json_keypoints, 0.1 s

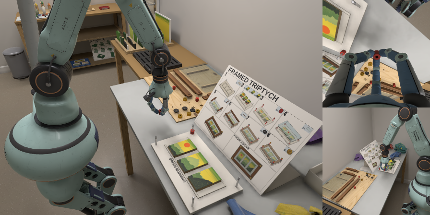R 339 -87 908, 1 1 -100, -1 100 0, 12, tips 0 -13 146, 14 8 146, -12 7 146. Base. Camera 22 -776 1478, 34 73 -59, 91 -42 -1
{"arm": {"points": [338.6, -87.9, 1027.5, 339.6, -103.4, 907.5, 339.2, -71.2, 907.6], "thumb": [0.0, -13.4, 145.9], "index": [13.5, 7.6, 146.4], "middle": [-11.6, 6.7, 146.4]}, "base": [0.0, 0.0, 0.000]}

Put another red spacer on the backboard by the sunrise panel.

{"arm": {"points": [311.3, -128.0, 1028.0, 310.9, -138.4, 908.0, 312.4, -118.5, 908.0], "thumb": [0.0, -5.8, 142.2], "index": [2.3, 1.2, 140.4], "middle": [-0.4, 0.4, 140.5]}, "base": [-0.1, 0.1, 0.000]}
